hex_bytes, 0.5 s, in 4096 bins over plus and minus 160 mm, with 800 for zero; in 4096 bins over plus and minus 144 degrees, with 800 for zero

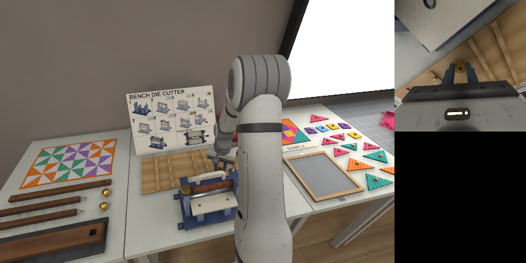R 102 673 557, 0 100 1, -95 0 30, 27. Base. Camera 1500, 0 63 77, 100 0 0

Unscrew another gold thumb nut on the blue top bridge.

7FF8017B88018018219F4800800800
